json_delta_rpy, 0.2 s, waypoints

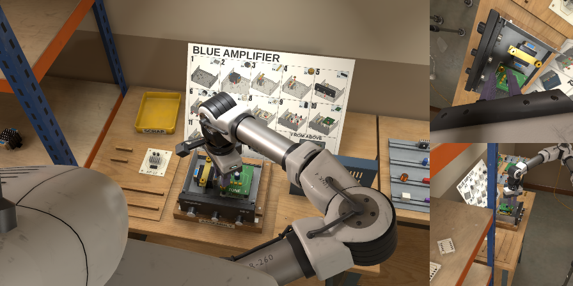R 645 -45 117, 0 0 -100, 77 63 0, 23. Base. Camera 75 -190 961, 61 17 -77, 21 -98 -4

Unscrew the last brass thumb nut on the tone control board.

{"arm": {"position": {"x": 0.4, "y": -0.5, "z": -0.1}, "rotation": {"roll": 0.2, "pitch": 0.1, "yaw": -0.1}}}
